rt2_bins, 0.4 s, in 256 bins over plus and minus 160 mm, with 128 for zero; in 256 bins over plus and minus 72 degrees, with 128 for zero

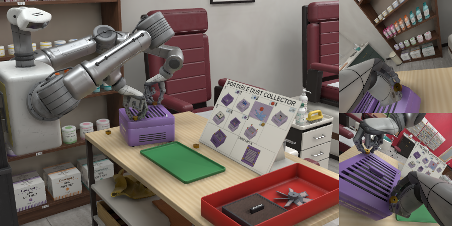R 480 8 136, 0 1 -100, 93 -36 -1, 18, tips 16 33 134, 26 67 135, 7 67 135, -11 46 60. L 664 146 138, 0 0 -100, 57 -82 0, 22, tips 15 -31 134, 26 -69 135, 6 -69 135, -11 -47 60. Base. Camera -277 -1427 669, 52 80 -31, 84 -55 -1

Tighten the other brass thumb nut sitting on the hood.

0 127 128 128 128 128 43 249 128 129 128 128 128 128 128 128 128 128 128 128 128 129 128 127 128 213 187 128 130 128 128 125 128 128 126 128 128 129 131 128 128 128
